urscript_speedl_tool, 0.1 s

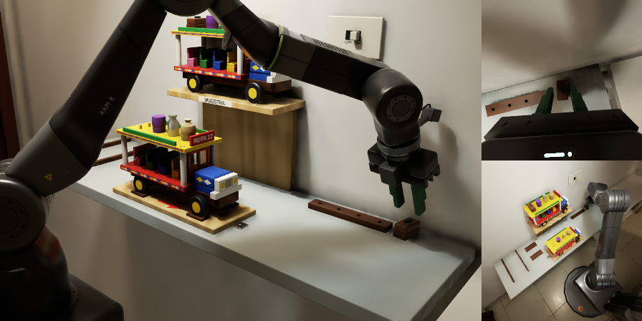R 310 357 830, 31 92 25, 63 0 -78, 33. Base. Camera 1222, 0 32 95, 100 -1 0

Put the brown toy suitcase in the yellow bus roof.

speedl(in_tool([-0.005, 0.003, 0.011, -0.03, 0.01, 0.03]), a=5)
rq_move(179)
set_base([0.000, 0.000, 0.00])
